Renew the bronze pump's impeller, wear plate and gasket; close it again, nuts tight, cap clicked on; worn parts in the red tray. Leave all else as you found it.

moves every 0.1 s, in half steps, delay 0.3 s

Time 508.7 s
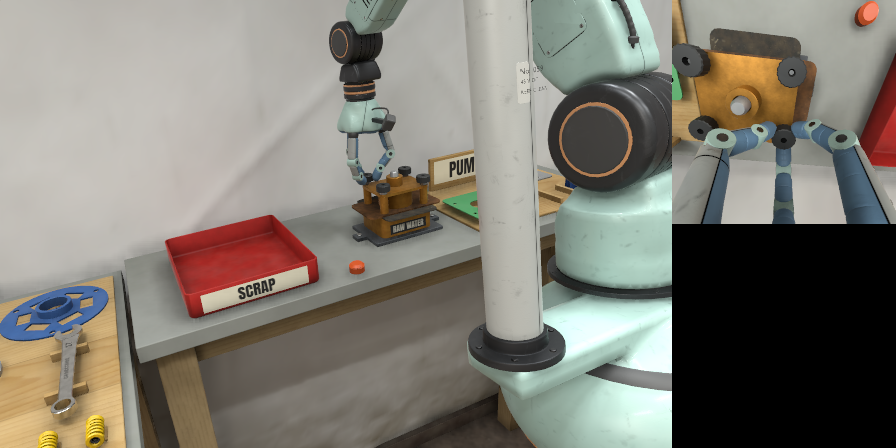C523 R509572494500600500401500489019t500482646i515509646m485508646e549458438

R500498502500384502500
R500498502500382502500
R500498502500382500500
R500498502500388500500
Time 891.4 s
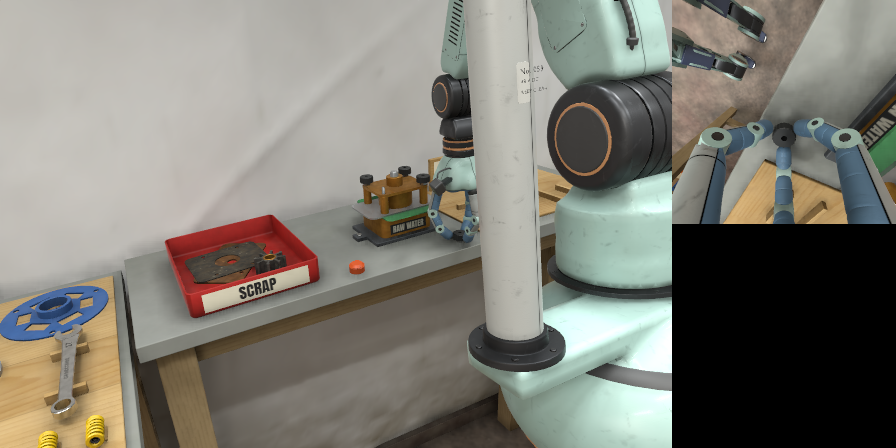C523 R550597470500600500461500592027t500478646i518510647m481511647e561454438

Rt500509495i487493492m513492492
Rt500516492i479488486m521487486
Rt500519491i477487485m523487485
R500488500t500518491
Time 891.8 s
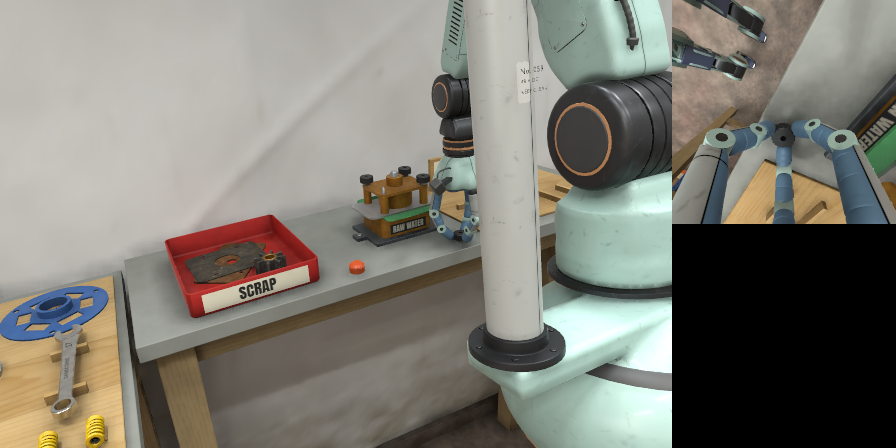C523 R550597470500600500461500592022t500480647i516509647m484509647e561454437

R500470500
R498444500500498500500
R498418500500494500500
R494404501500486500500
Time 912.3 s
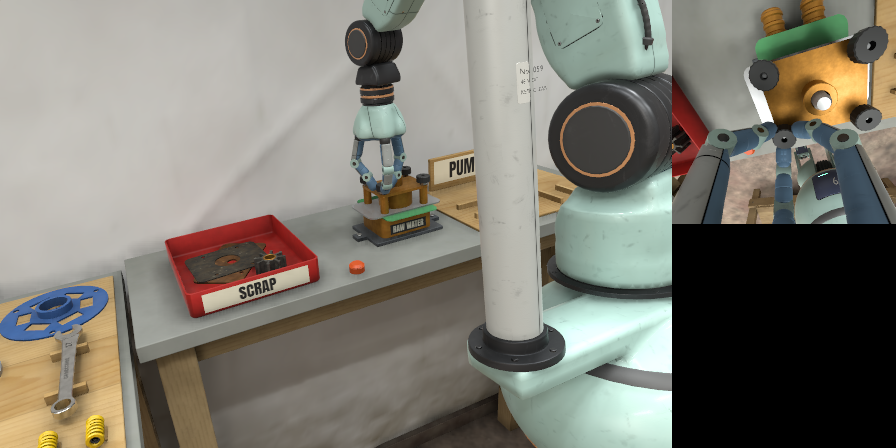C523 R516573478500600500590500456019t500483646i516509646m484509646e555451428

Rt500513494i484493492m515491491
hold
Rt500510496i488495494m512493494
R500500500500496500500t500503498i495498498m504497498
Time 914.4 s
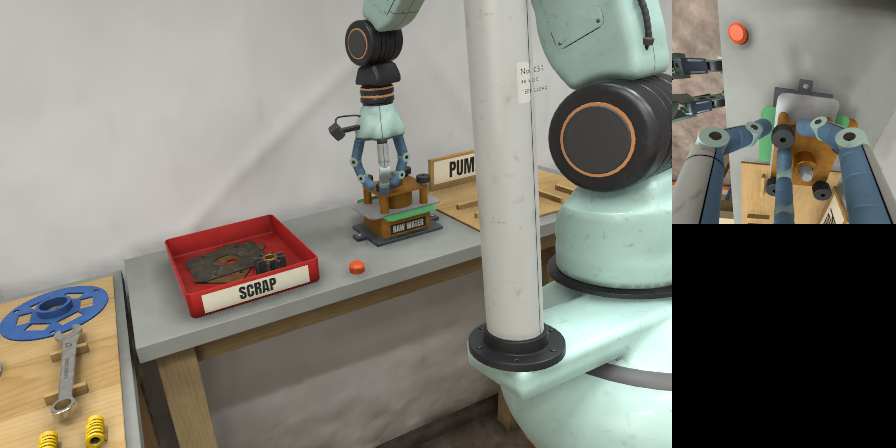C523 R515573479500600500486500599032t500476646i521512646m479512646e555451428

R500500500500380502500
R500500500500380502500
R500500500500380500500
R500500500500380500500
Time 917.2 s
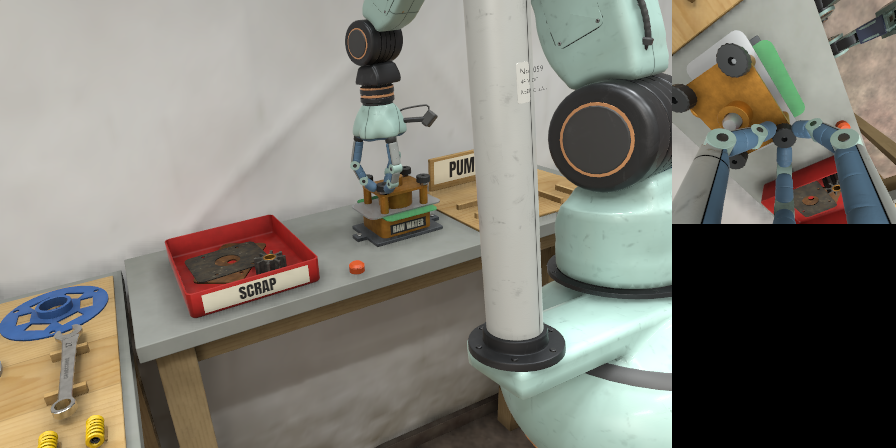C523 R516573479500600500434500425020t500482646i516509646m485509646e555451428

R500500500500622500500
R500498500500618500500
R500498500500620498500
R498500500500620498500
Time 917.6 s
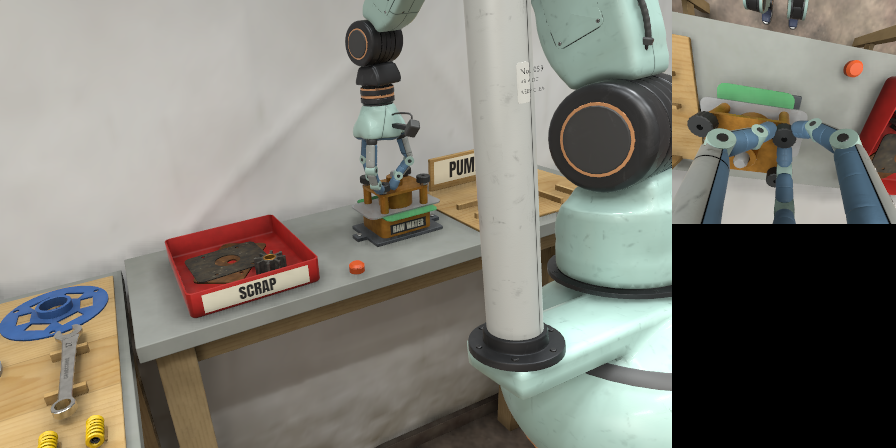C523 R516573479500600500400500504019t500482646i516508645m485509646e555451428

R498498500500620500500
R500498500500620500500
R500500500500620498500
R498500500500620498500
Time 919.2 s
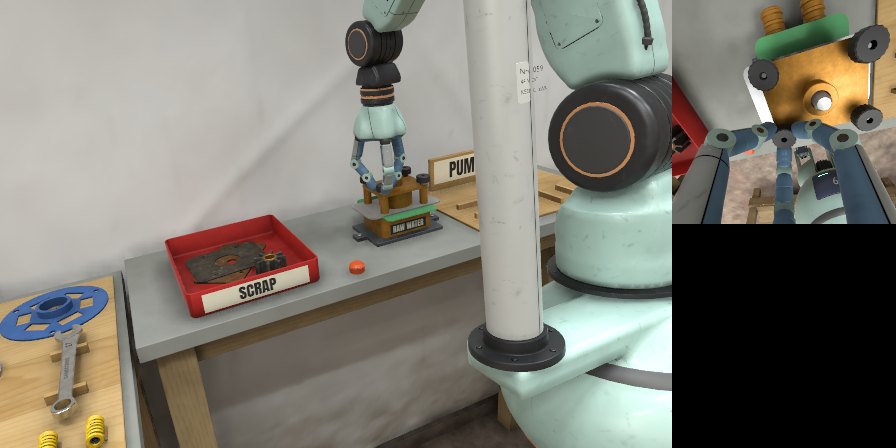C523 R516573478500600500590500455019t500483646i515509645m485509646e555451428

hold
R500498500500496500500t500513494i483492491m517490490
R500498500500488500500t500505498i494497497m506496497
R500500500500466500500t500499500i501500500m499501500
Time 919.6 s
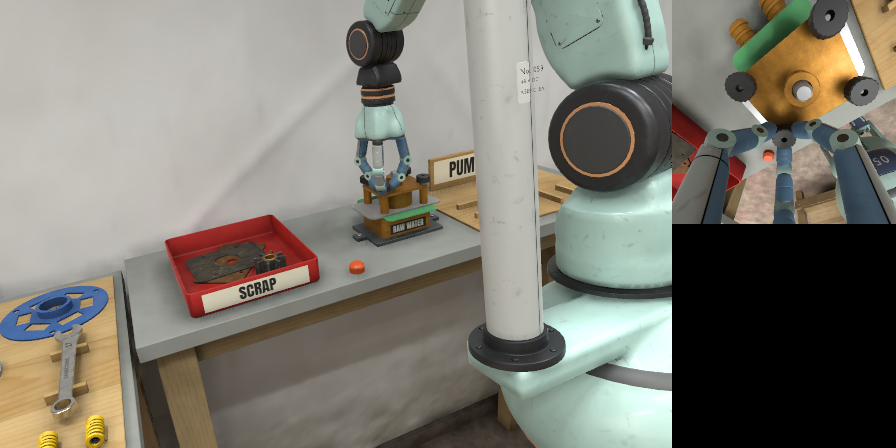C523 R516573478499600500575500434019t500483646i515509645m485509646e555451428

R500500500500442500500t500497500i503501500m498502500
R500500500500414500500t500496500i503501500m497502500
R500500500500394500500
R500500500500384500500i502500500
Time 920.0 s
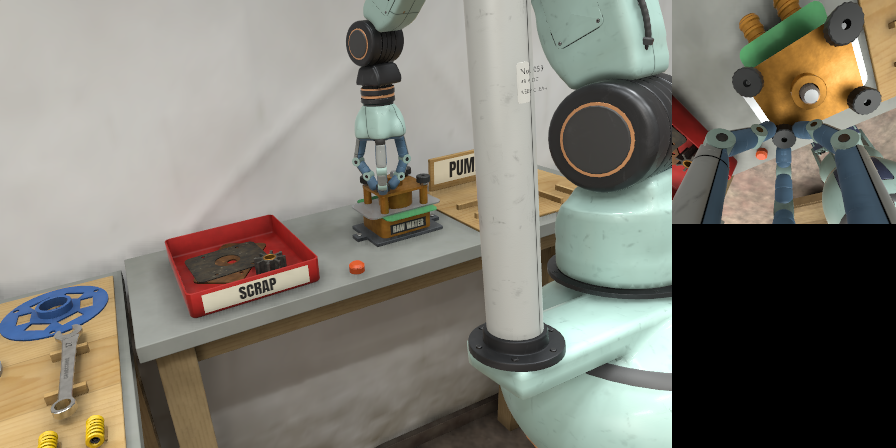C523 R516573478500600500586500449022t500481646i516510646m483509646e555451428

R500500500500382502500t500499500i502501500m498501500
R500500500498380502500t500498500
R500500500498380500500
R500500500500380500500m499501500
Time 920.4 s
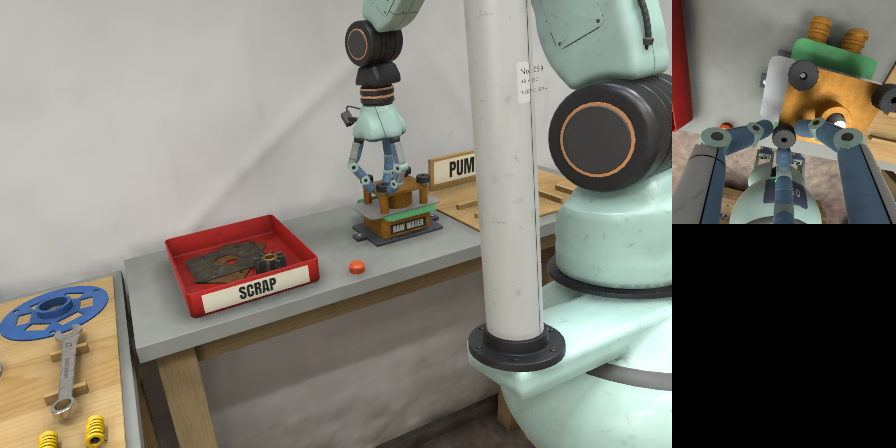C523 R516573478500600500597500525028t500478646i519511646m481511646e555451428

R500500500500380502500t500499501i501501501
R500500500500380502500
R500500502500380502500
R500500500500380500500
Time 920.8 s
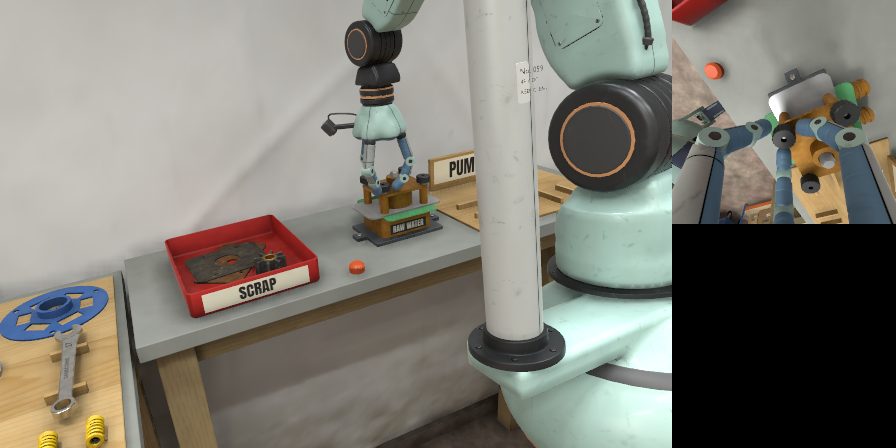C523 R516573478500600500541500591031t500476646i520512646m479512646e555451428

R500500500500382500500
R500500500498382500500
R500500500498380500500
R500500500500382502500
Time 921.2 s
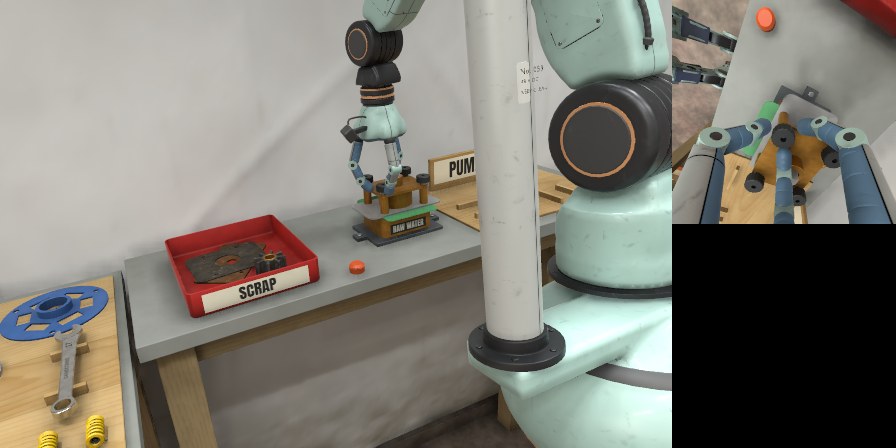C523 R516573478500600500454500589033t500476647i521512647m479512646e555451428

R500500500500382502500
R500500500500380500500
R500500500500380500500
R500500500500382502500
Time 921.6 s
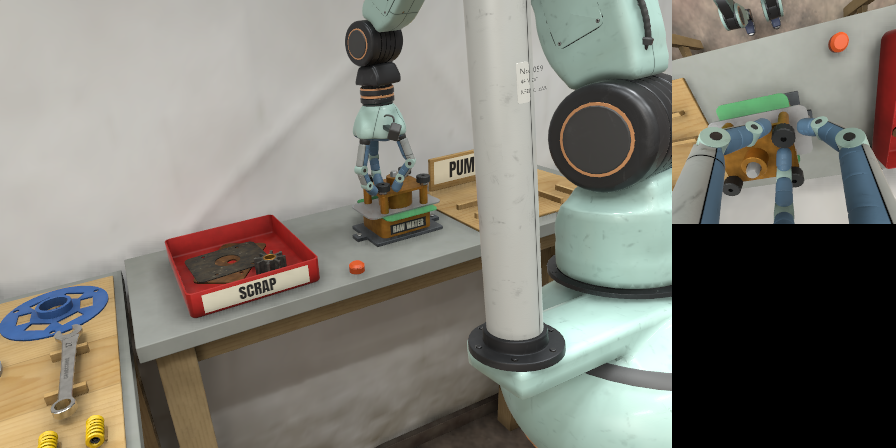C523 R516573479500600500402500520033t500476647i521512647m479512646e555451428

R500500500500382502500
R500500500500380500500
R500500500500380500500
R500500500500380500500
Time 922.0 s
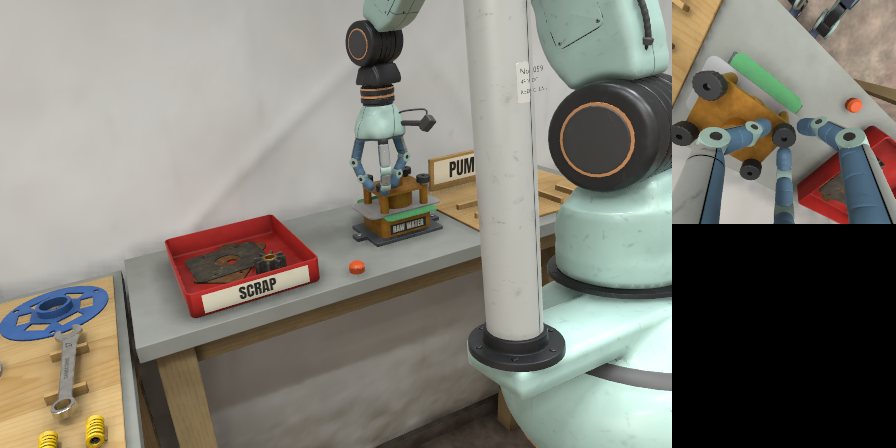C523 R516573479500600500423500436033t500476647i521512647m479512646e555451428

R500500500500386500500
R500500500500412500500
R500500500500442502500
R500500500500472502500
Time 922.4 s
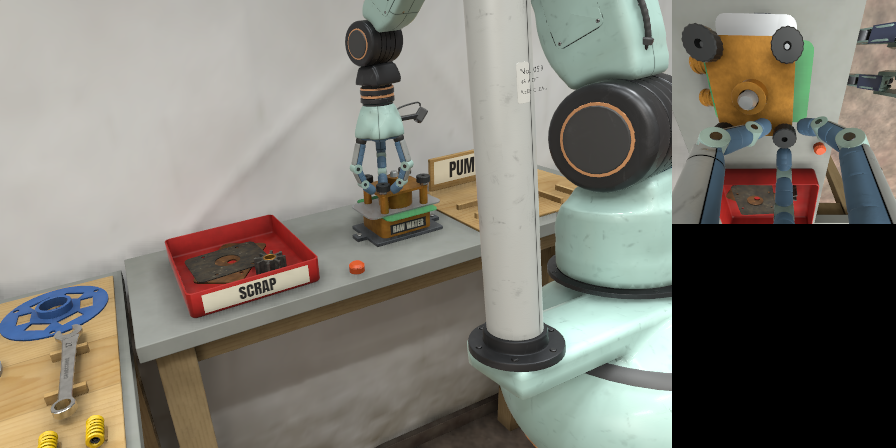C523 R516573479500600500502500400033t500476647i521512647m479512646e555451428

R500500500500492500500
hold
hold
R500500500500502500500t500506500i495497500m503498501
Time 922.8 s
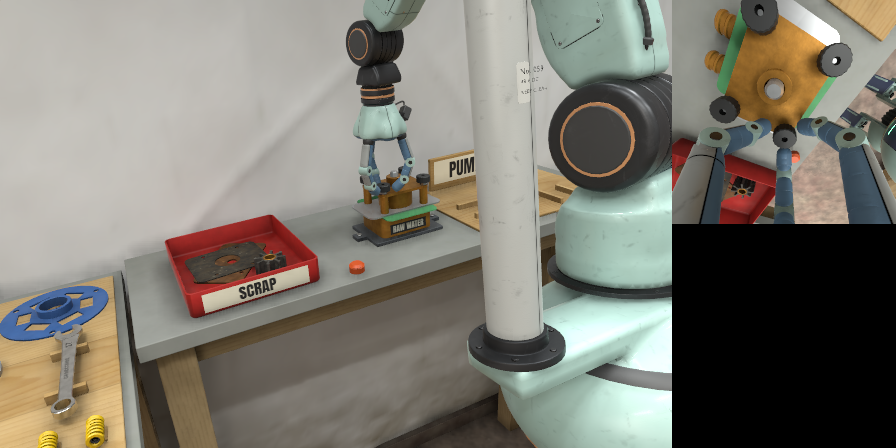C523 R516573479500600500538500408033t500476647i521512647m479512646e555451428

R500500500500506500500
R500500500500522500500t500506500i495497500m504498500
R500500500500542500500t500506500i495497500m505497500
R500500500500576500500t500501500i499500500m505497500
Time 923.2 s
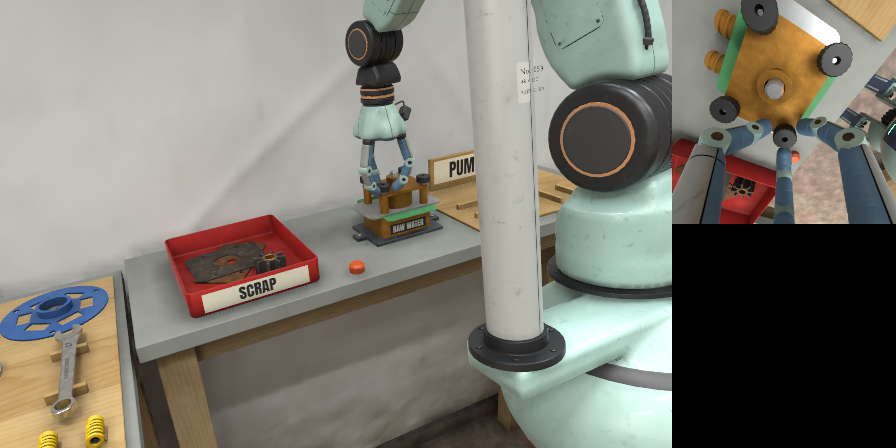C523 R515573479500600500537500407029t500478647i520511647m480512647e555451428

R500500500500604498500t500502499i497499499m501499500
R500500498500616498500t500509496i488494494m509494495
R500500500500618500500t500517492i479489488m518489489
R500500500500618500500t500522488i473486483m524486484
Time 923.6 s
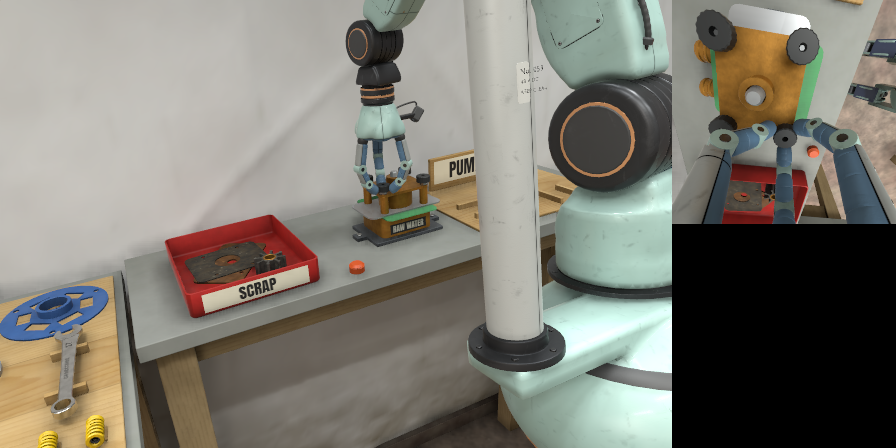C523 R516573479500600500495500400023t500481648i518510648m483510648e555451428

R500500500500618498500m523487485
R498498498500620498500t500520489
R498498498500620500500
R498498500500618500500
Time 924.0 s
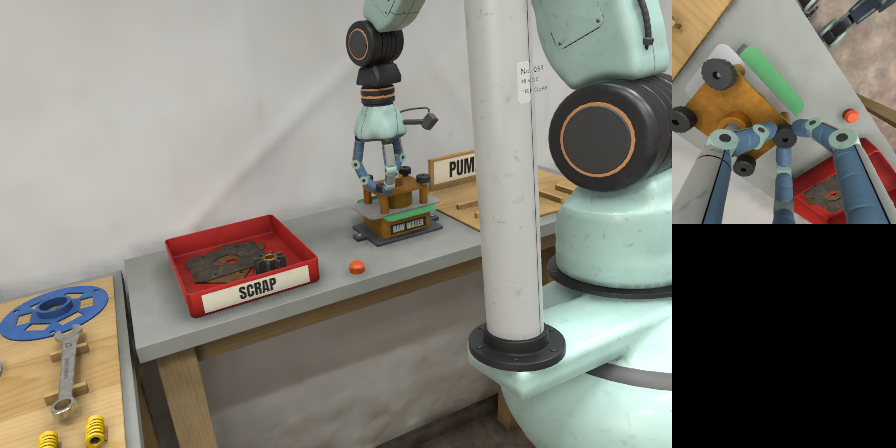C523 R516573479500600500419500441020t500483647i517508647m484508646e555451428

R498498500500620500500
R496498500500620500500
R498498502500620498500
R498498502500620498500
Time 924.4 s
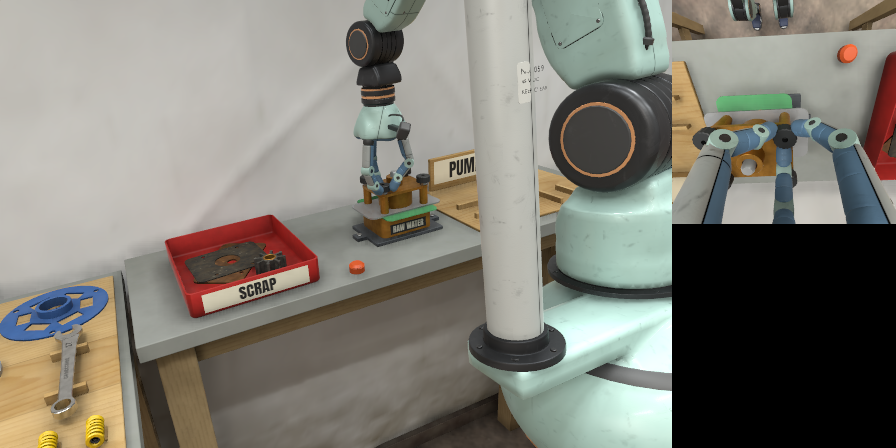C523 R516573478500600500404500526019t500483647i517508647m485509646e555451428

R498498502502620500500i474489484
R498498502502618500500
R498498502500622498500
R498498502500622498500i473490484
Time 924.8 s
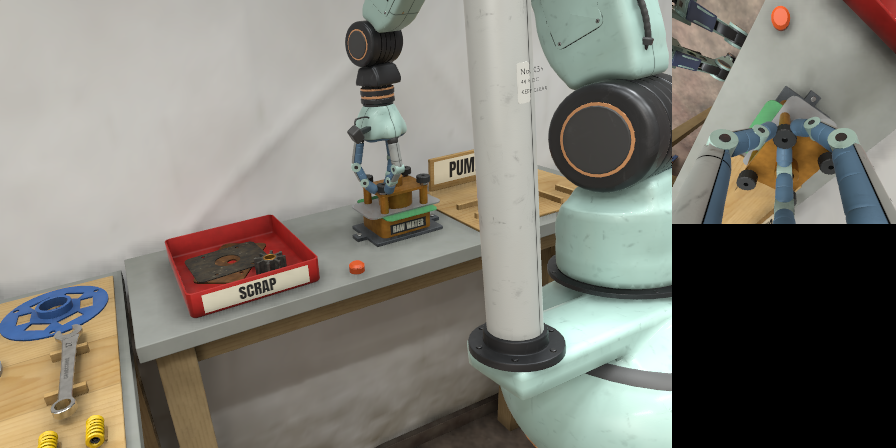C523 R516573478500600500460501592019t500483646i517507647m485509646e555451428

R500498502502620500500
R500498502502620500500
R500498502500618498500
R500498502500620498500
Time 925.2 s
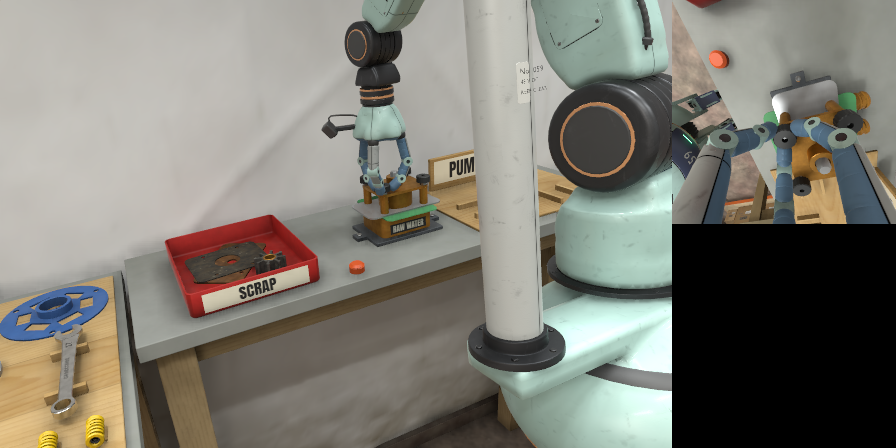C523 R516573478500600500548500588019t500483646i517507647m485509646e555451428

R500498502500620500500i473491485m523486485
R502498502502620500500
R502498502500616498500t500517491i475493486m520485486
R500498500500598498500t500519490i473492485m521482485
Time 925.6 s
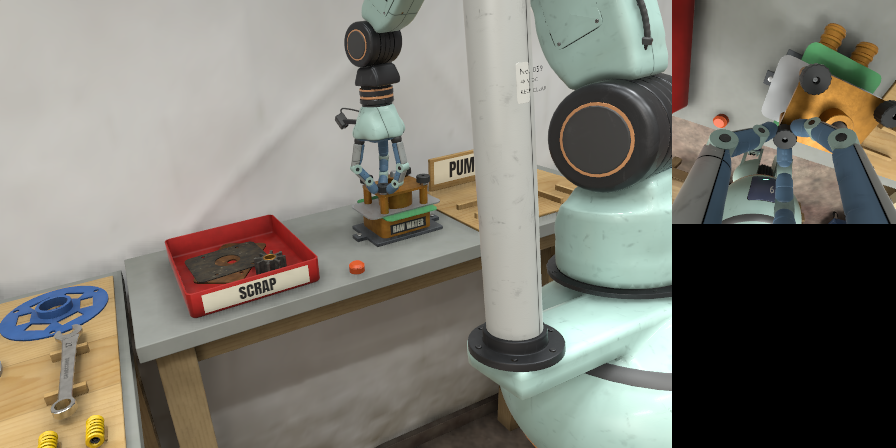C523 R515573478500600500598500518019t500484646i517507647m485510646e555451428

R502498500500574498500i472493484m519481485
R502498500500542500500i471494484m518479485
R500500500500478500500i470496484
hold
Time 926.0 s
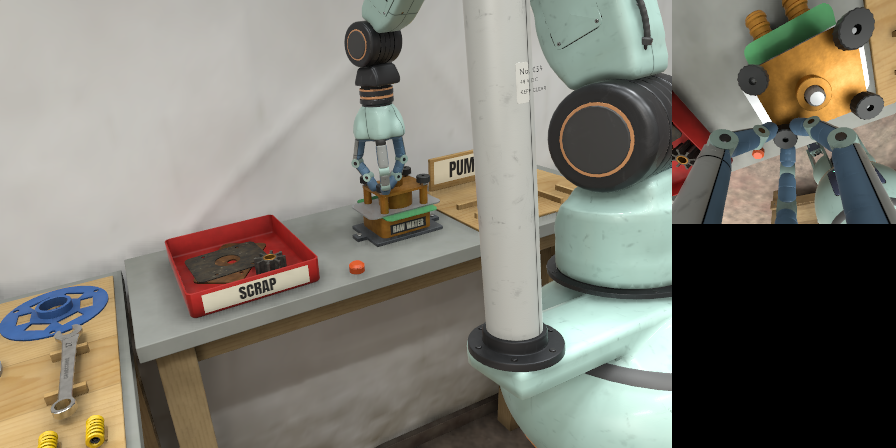C523 R515573478500600500583500444019t500484646i518505647m487513646e555451428

Rm518478484
hold
hold
R500500498500504500500
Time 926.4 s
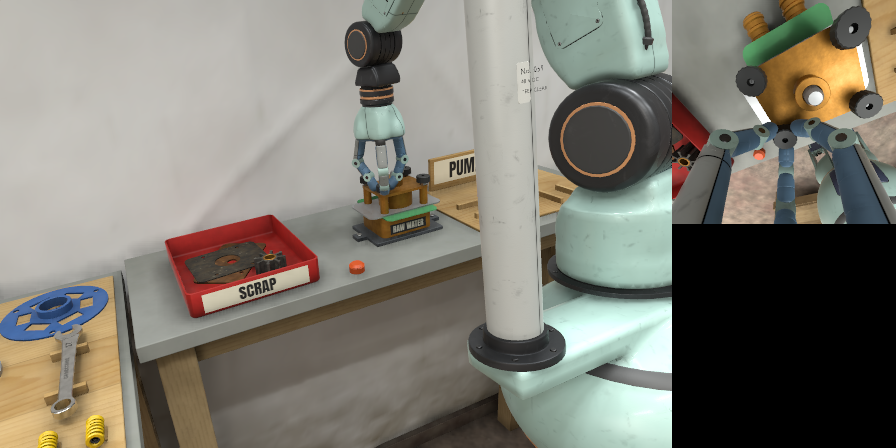C523 R515573479500600500585500447019t500484646i517507647m486511646e555452428

R500500498500508500500
R502500498500520500500
R502500498500530500500t501518490i471495484m518478484
R500500498500522500500
R500500498500510500500t501519490i470497484m517477484
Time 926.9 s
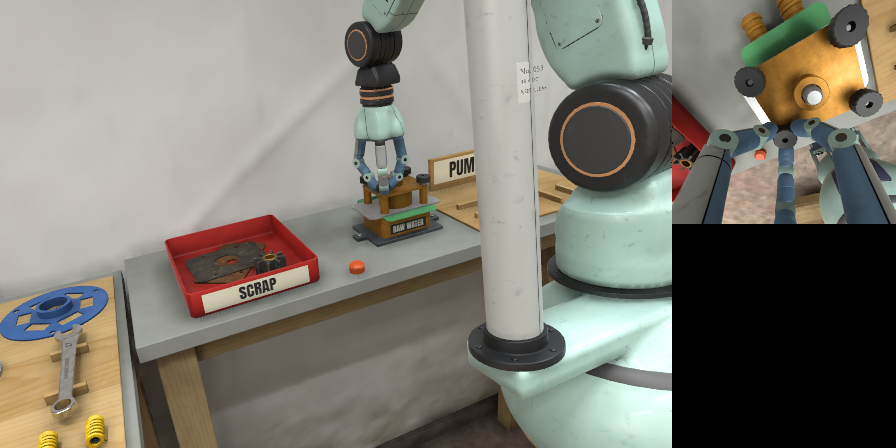C523 R515573479500600500583500444019t500484646i517507647m486511646e555451428

hold
hold
Rt500510495i485496493m511490493
R502498498t500499500i500499500m501500500
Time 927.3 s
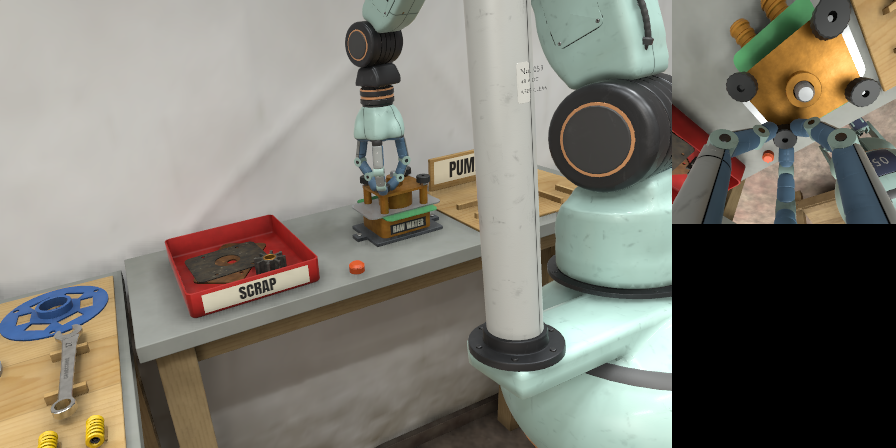C523 R515573479500600500575500434019t500484646i517507646m486511646e555451428

Rt500498500i502501500m498501500
Rt500496500i503503500m496501500
R500500500t500492500i505507500m491503500
Rt500491499i505507499m491502500
Rt500494500i503505500m494501500
Rt500498500m497499500
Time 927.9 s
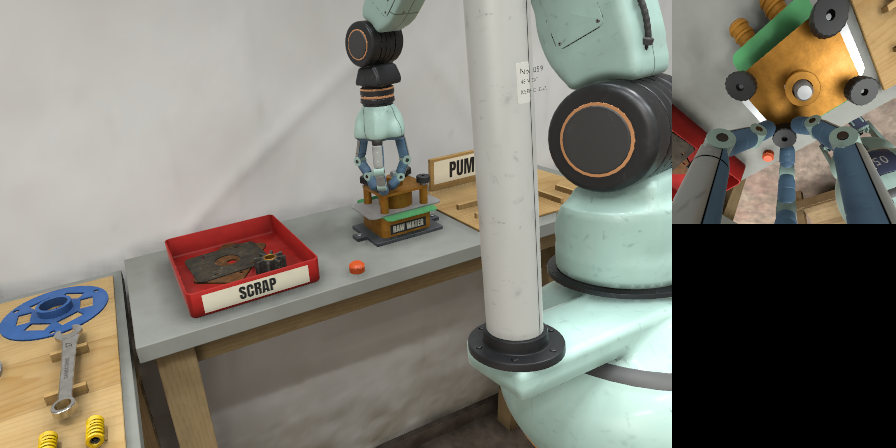C523 R516573478500600500575500434024t500480647i520507647m485513646e555451428

hold
hold
R500488500
R500470500
R496458496500492500500
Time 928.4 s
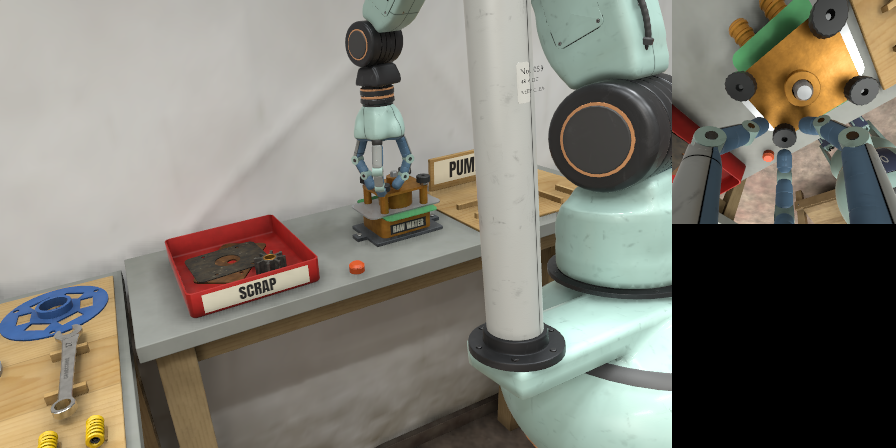C523 R515573478500600500575500434039t500473646i524513647m477514646e555451428

R492456485498476500500
R485468472498456500500
R480486462500438500500
R475496453500424502500
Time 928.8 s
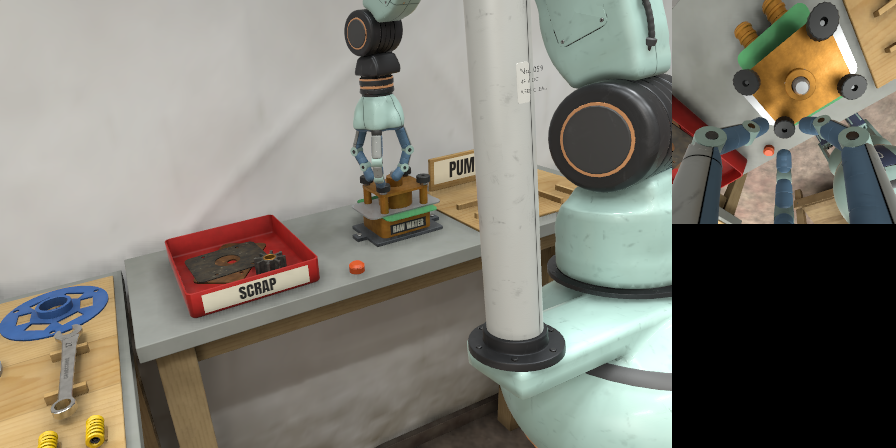C523 R515567478500600500576500435038t500473647i524513647m477514646e557450425

R472500449498418502500
R472500447498416500500
R472500447500414500500
R472506447500414502500
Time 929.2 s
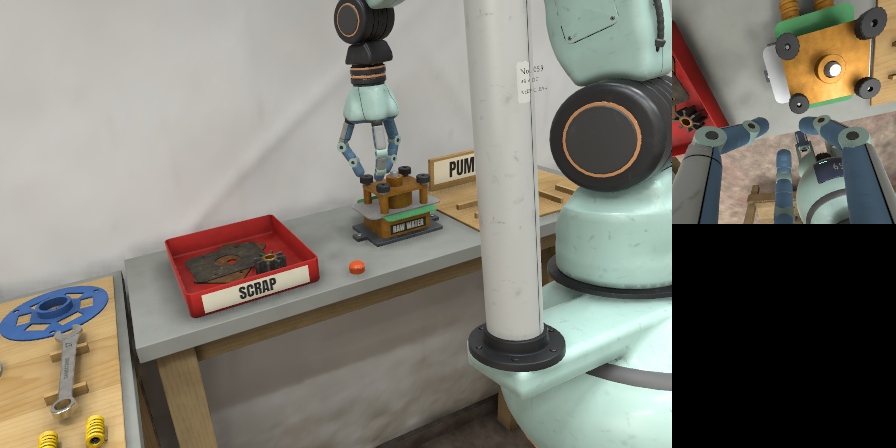C523 R511563470500600500597500474038t500473647i524513647m477514646e558448420

R474518449498418502500
R475538453498424500500
R480560460498436500500
R485574472498454502500
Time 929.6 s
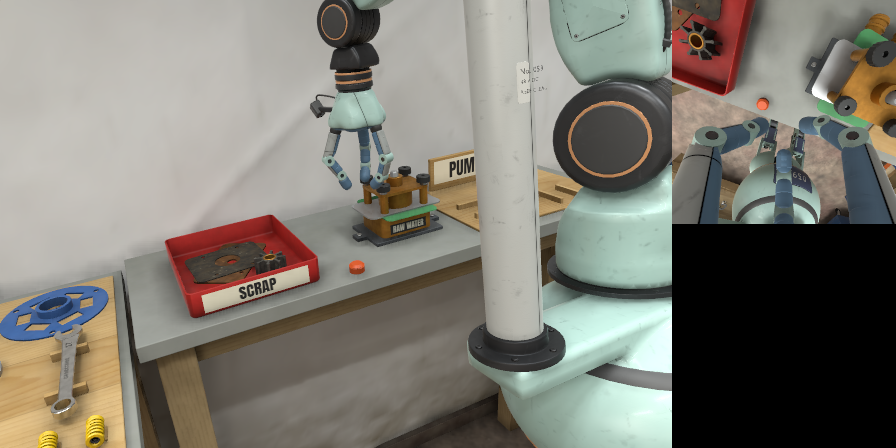C523 R505564458500600500593500537038t500473647i524513647m477514646e558447417

R492582483500472502500
R497574492500486502500
R498552498
R500528500
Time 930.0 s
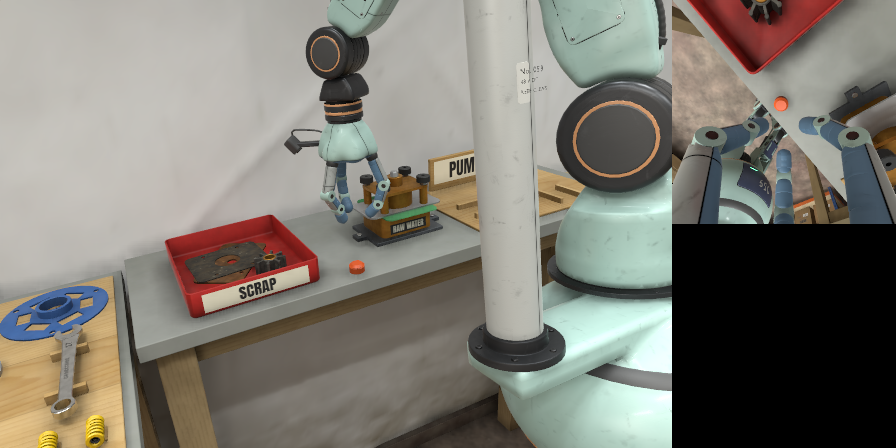C523 R500575450501600500565500576038t500473647i524513647m477513646e551449419

R502512500
hold
R500500500
hold
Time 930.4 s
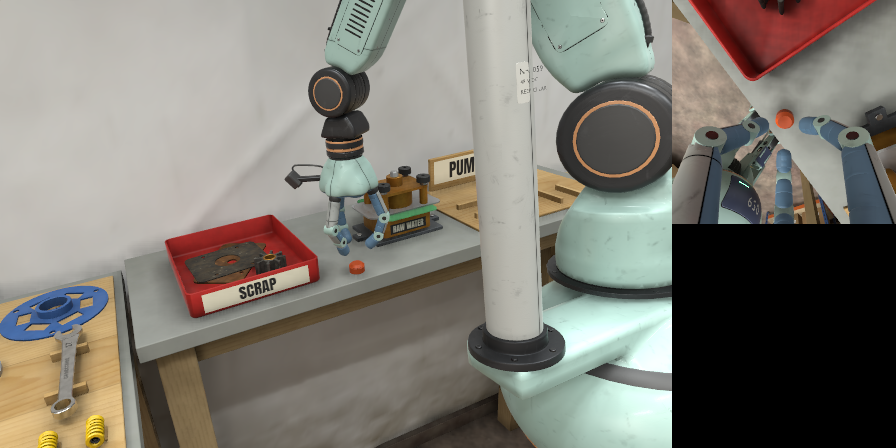C523 R500588449500600499560500580038t500473647i524513647m477513646e543454424

R500506500
R500516500
R502528500502498500500
R502536500
R500536500
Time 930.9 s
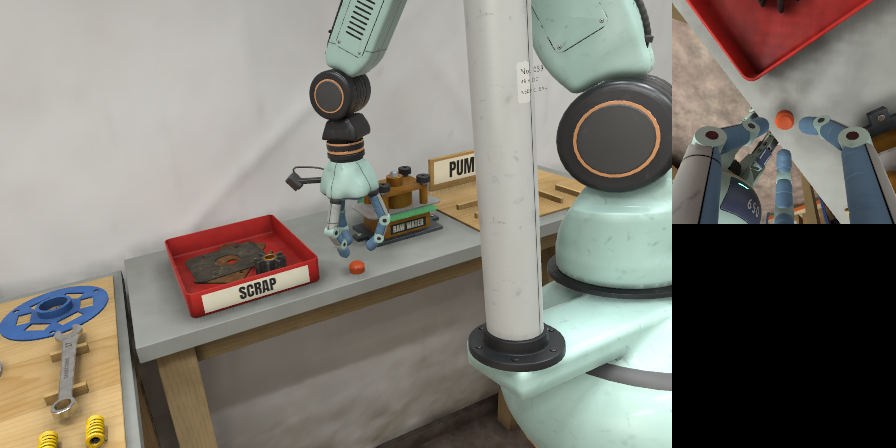C523 R500588449500600500560500580038t500473647i524513647m477513646e543454425

R498530500
R500520500
hold
hold
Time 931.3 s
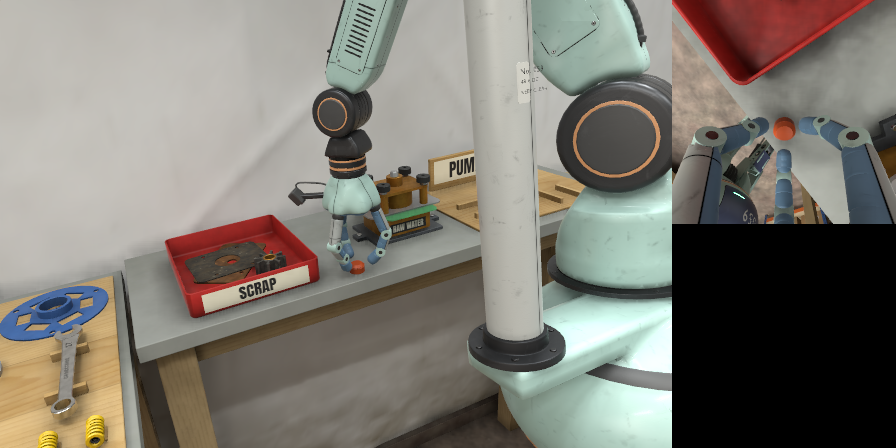C523 R500595449500600500559500581038t500473647i524513647m477513646e538458428

hold
Rt500505500i495498500m504498500
hold
Rt500505500
Rt500505500i496498500m504498500
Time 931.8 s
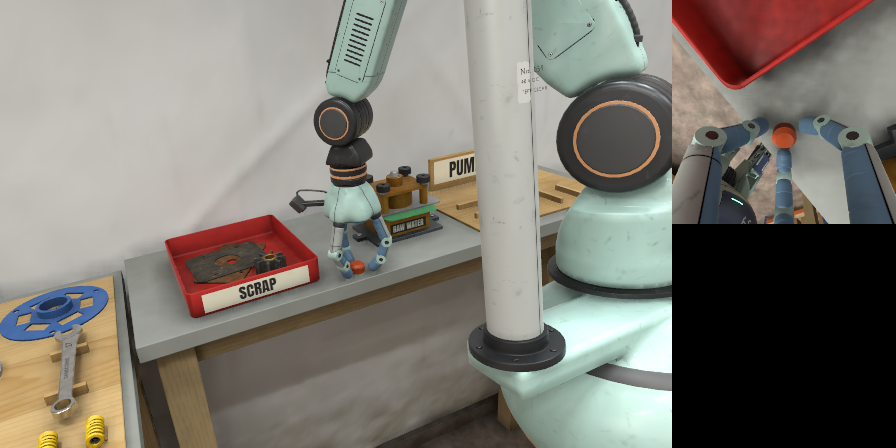C523 R500598449500600500559500581038t500473647i524513647m477513646e536459429

Rt500505500i496498500m504498500
Rt500505500i496498500m504498500
Rt500505500i496497500m504498500
Rt500503499i495497498m504497498
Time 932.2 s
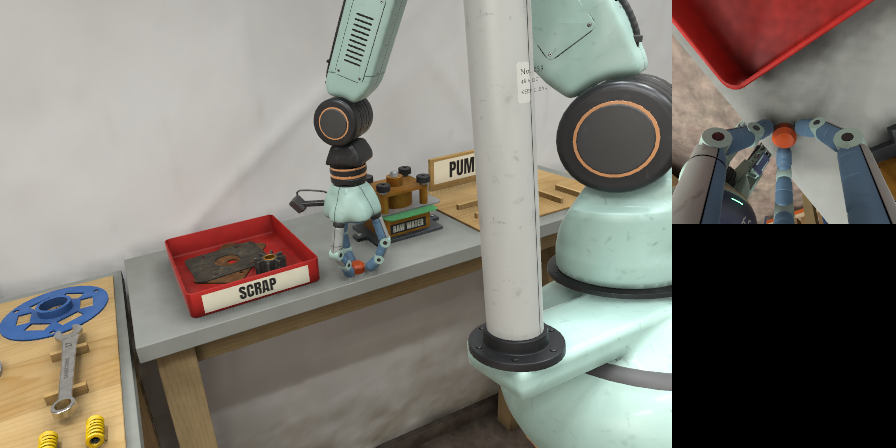C523 R500598449500600500559500581028t500479647i519511647m480511646e536459429

Rt500508496i488493494m511493494
Rt500514492i481489489m518489489
R500498500i481489489
R500480502i482490489
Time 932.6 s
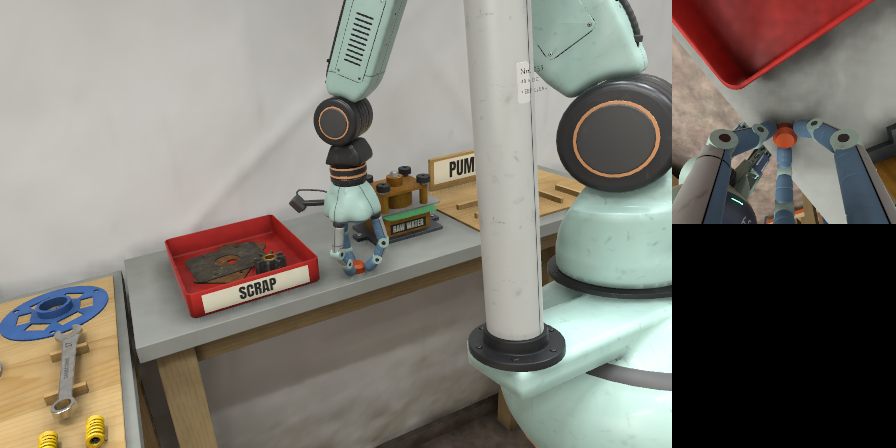C523 R500598449500600501559500581023t500482647i517510647m483511647e537459429

R500456502
R500428500
R500408500
R505400511
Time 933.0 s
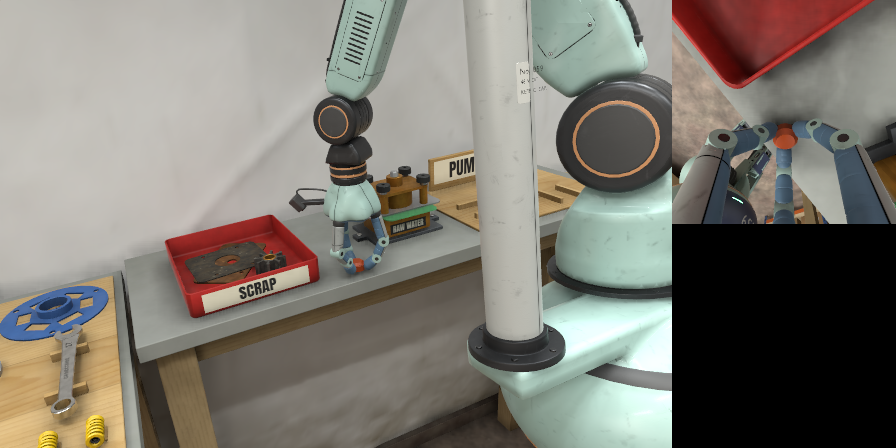C523 R500596449500600500559500581020t500484646i516509646m484509646e538458428

R511404523498500498500
R521416543
R532432560
R540454575
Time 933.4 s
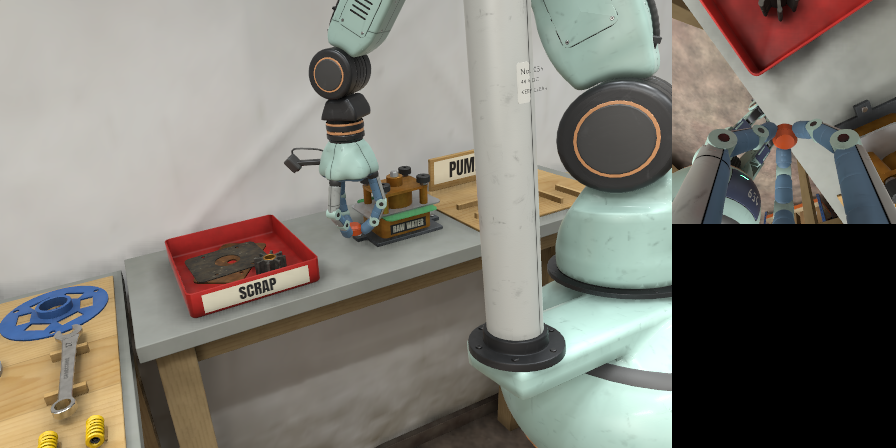C523 R500578450499600501559500581020t500483646i516509646m484509646e550450420

R545472586
R544488589m518492491
R546498592
R545502586
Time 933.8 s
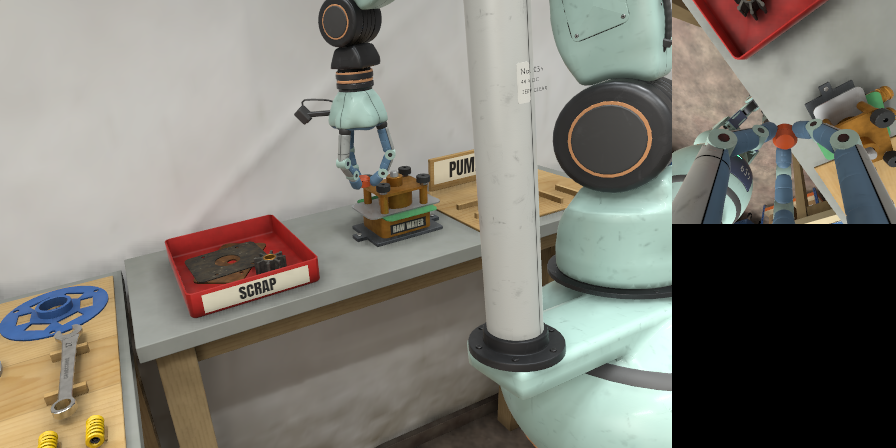C523 R507562462500600500559500581020t500483646i516509646m484509646e559447417

R542502577
R532508560
R522514541
R512522521
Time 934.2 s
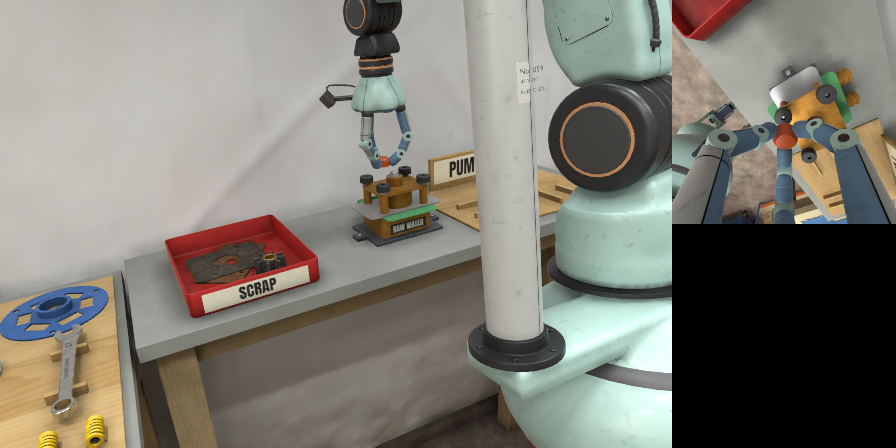C523 R517561481500600500559500581020t500484646i516509646m484510646e559449424

R503526506
R500518500
hold
hold
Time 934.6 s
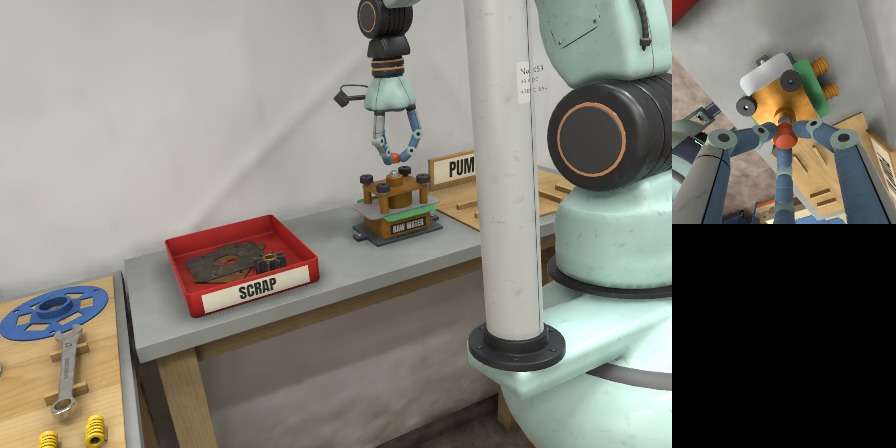C523 R522564491501600500559500581020t500484646i516509646m484510646e558451430

hold
R500502500
R498502498
R498504498
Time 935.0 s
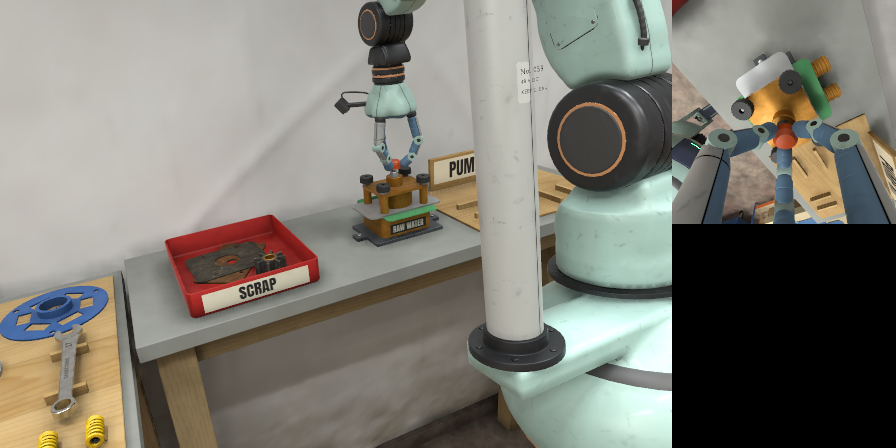C523 R522566491501600500559499581020t500484646i516509646m484510646e557452431

R500506500
R500510500
R500510500
R500510500
